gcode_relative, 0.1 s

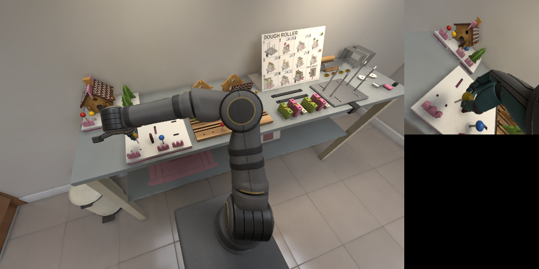R 458 270 978, 0 -1 -100, 100 -1 0, 16, tips 13 24 104, 17 54 105, 4 53 105. Base. Head -18 52. Camera 11 136 1472, 59 -19 -79, -31 -95 0

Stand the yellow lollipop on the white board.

G91 G1 X0.0 Y1.1 Z-5.5 A0.0 B0.0 C0.0 S1.9
